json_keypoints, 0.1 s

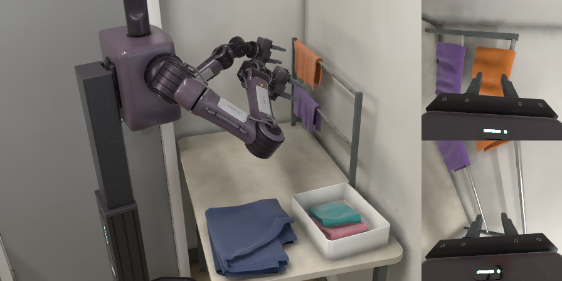R 584 -83 380, 85 -18 -50, 44 -26 86, 43. L 713 242 401, 93 -2 -36, 36 0 93, 43. Base. Camera -344 -1450 1081, 34 81 -47, 91 -42 -7
{"right": {"points": [482.1, -61.5, 440.0, 569.9, -74.8, 353.3, 598.0, -91.5, 407.4]}, "left": {"points": [601.1, 244.1, 443.8, 724.3, 241.8, 429.9, 701.8, 242.2, 371.4]}, "base": [0.0, 0.0, 0.000]}

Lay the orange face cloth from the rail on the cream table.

{"right": {"points": [492.4, -36.1, 454.0, 584.2, -46.4, 371.2, 611.4, -58.3, 426.9]}, "left": {"points": [610.4, 248.2, 449.3, 733.8, 246.0, 436.9, 711.9, 246.2, 378.1]}, "base": [-0.2, 0.0, 0.000]}
